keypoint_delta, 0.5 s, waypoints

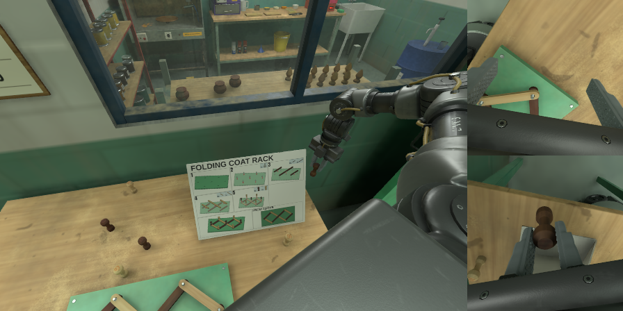R 338 623 532, -8 99 -7, 59 0 -80, 25. L -530 602 -78, 0 100 0, -63 0 78, 110. Base. Camera 765, 0 72 69, 100 0 0

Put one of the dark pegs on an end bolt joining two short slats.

R484499398525500456511500524 L500500500499499500499499500 B500500500
